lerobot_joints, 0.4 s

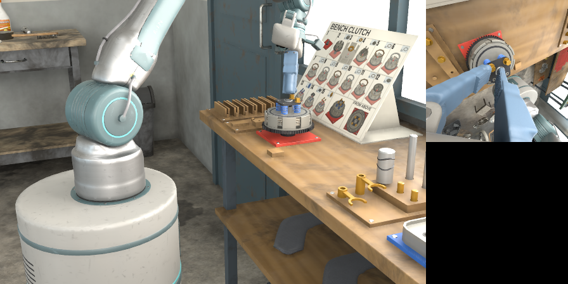R joints -13 34 81 -13 86 -120, 560 61 118, -30 -31 -90, -62 -66 43, 13. Torso joints 84. Base. Camera -291 -1059 437, 46 83 -31, 87 -49 -3
{"j1.pos": -12.8, "j2.pos": 33.8, "j3.pos": 81.2, "j4.pos": -13.5, "j5.pos": 86.5, "j6.pos": -120.1, "grip.pos": 15, "t1.pos": 84.3, "forward.pos": 0.0, "left.pos": 0.0, "turn_left.pos": 0.0}

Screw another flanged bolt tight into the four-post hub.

{"j1.pos": -14.4, "j2.pos": 32.1, "j3.pos": 85.8, "j4.pos": -17.6, "j5.pos": 81.0, "j6.pos": -129.4, "grip.pos": 15, "t1.pos": 84.3, "forward.pos": 0.0, "left.pos": 0.0, "turn_left.pos": 0.0}
